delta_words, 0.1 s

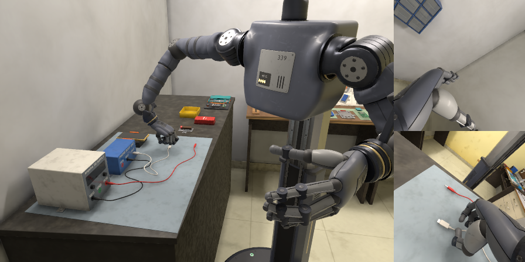R -150 576 1171, 1 100 5, 98 0 -22, 6, tips 18 32 107, 18 62 108, 6 43 74, -10 40 66, -21 39 60. L 114 224 356, -96 5 28, 27 -16 95, 96, tips 15 12 123, 21 -106 124, 4 -106 125, -13 -107 122, -28 -104 102. Base. Camera 603, -1 39 92, 100 2 0

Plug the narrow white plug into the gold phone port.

R left 1 down 19 away 6 tipaway 0 open 1t499499500i500500500m500500500r500500500l500500500 L right 0 B500500500
